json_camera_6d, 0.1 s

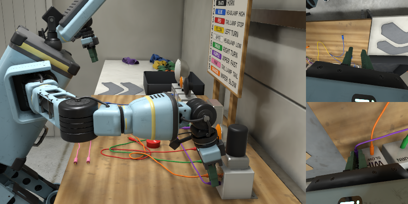R 171 221 902, 24 92 32, -8 -31 95, 10. L -316 -230 1734, 24 94 24, 18 -28 94, 26. Base. Camera 519, 3 -95 -30
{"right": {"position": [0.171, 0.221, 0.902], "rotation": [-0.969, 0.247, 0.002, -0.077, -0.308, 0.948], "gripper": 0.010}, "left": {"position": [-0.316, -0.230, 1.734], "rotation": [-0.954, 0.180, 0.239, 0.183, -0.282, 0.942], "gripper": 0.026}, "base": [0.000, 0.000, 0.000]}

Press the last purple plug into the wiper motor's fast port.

{"right": {"position": [0.184, 0.222, 0.903], "rotation": [-0.960, 0.279, 0.013, -0.076, -0.304, 0.950], "gripper": 0.000}, "left": {"position": [-0.313, -0.230, 1.734], "rotation": [-0.955, 0.178, 0.238, 0.183, -0.282, 0.942], "gripper": 0.026}, "base": [0.000, 0.000, 0.000]}
